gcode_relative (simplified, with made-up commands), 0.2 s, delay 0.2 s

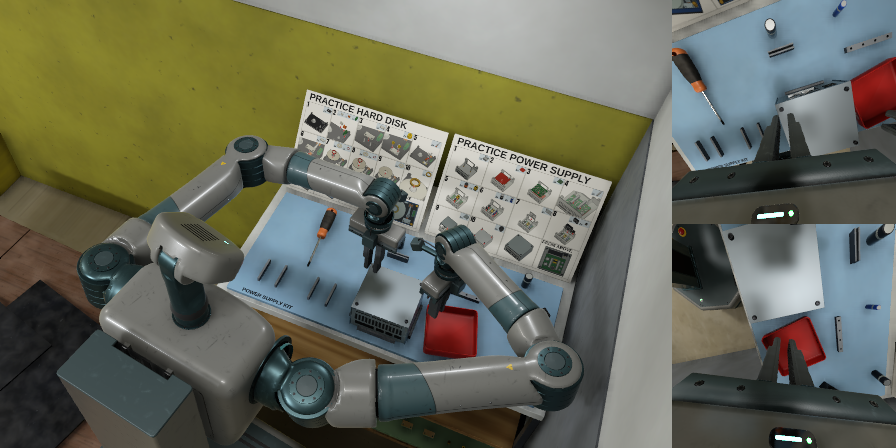R 509 -329 131, 0 0 -100, 98 -22 0, 15. L 542 -135 131, 0 0 -100, -2 -100 0, 15. Base. Camera -365 -507 1496, 55 29 -78, 51 -86 4

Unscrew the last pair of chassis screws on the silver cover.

T1 G91 G1 X9.4 Y1.7 Z-0.4 A-0.4 B-0.2 C-23.8 S14.6
T2 G91 G1 X-11.8 Y-1.5 Z0.0 A0.0 B0.0 C-23.5 S14.6
